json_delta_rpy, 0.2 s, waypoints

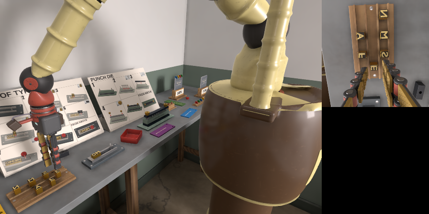R 500 514 923, 1 1 -100, 100 2 1, 29. Base. Camera -107 710 1332, 57 -73 -36, -78 -62 2

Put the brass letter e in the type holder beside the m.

{"arm": {"position": {"x": -4.2, "y": -3.7, "z": 0.4}, "rotation": {"roll": -0.3, "pitch": 0.3, "yaw": -0.1}, "grip": 0.21}, "base": {"forward": 0.2, "left": -0.1, "turn_left": 0.0}}
